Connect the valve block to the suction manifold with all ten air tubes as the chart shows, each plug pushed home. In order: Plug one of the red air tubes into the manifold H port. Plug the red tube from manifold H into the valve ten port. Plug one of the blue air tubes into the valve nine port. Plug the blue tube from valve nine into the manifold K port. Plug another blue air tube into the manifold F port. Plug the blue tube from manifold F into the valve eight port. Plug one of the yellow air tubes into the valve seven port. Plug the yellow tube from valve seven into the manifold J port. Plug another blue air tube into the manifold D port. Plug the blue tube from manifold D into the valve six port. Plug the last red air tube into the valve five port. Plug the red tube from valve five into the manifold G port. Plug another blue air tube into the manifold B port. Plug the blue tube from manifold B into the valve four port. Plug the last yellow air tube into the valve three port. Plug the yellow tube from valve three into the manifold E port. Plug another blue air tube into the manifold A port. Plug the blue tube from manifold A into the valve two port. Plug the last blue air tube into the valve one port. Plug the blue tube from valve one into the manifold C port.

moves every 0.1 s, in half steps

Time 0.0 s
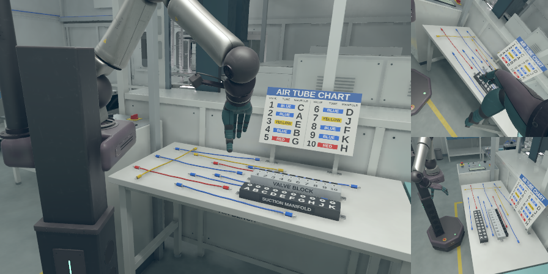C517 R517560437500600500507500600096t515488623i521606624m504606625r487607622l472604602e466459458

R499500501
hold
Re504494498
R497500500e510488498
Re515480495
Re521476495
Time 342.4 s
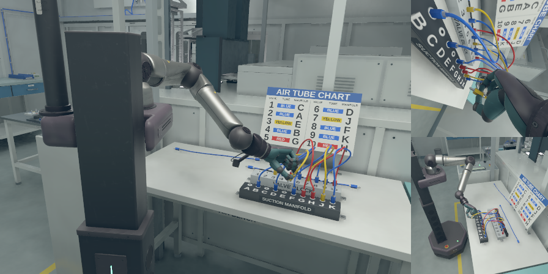C517 R578606473565558451560500580001t518535606i519557607m506545562r490542556l478542551e485525536

R512602529494474489500
R512570550497478495500
R511544560500482497500
R511522563501486498500
R511512560500490500500i505478484r500501500
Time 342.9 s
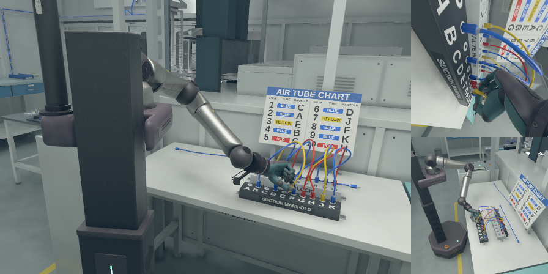C517 R581619484574555460547499588001t518535606i519557607m506545562r490542556l478542551e482541533

R511506557500492500500
R510506552500492500500t502523485i505477484
R507504541
R503502530500494500500
hold
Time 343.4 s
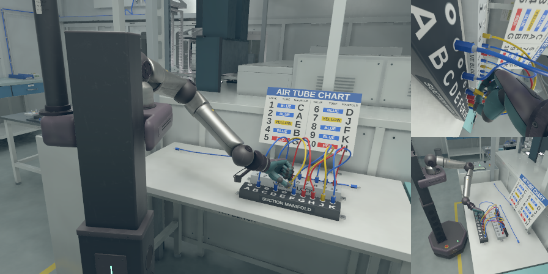C517 R583620493576554464543500590001t518535606i519557608m506545562r490543556l478542551e479540534

R500498506
hold
hold
hold
hold
hold
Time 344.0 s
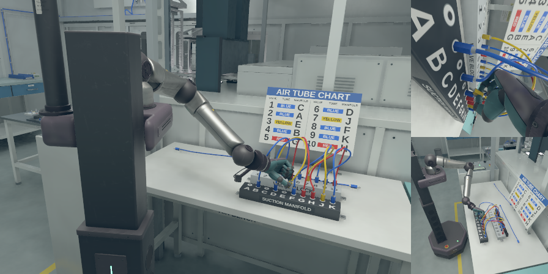C517 R583620494576555464543500591001t518535606i519557608m506545562r490543556l478542551e479540535

R497498497500502500500
hold
hold
hold
R501508498500500497500
R503518500497500495500
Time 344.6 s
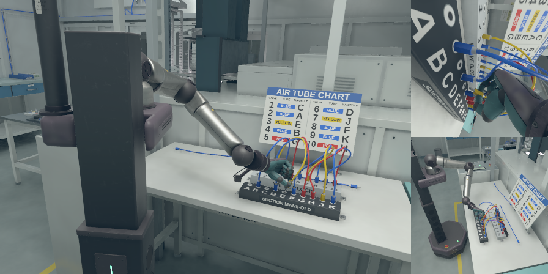C517 R584620494576554464543500590001t518535606i519557608m506545562r490543556l478542551e479540535

R500522500
R498520499
R496514499
R496512499
R494508500
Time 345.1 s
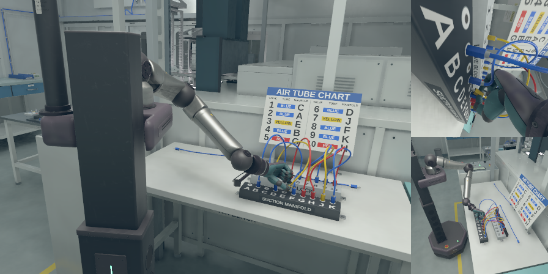C517 R583624495577552463543500590000t518536606i519557608m506545562r490543556l478542551e478544534

R494506500
R492502501503498505500
R489500501505498512500e507482504
R486500501508500518500
R483500501508500518500
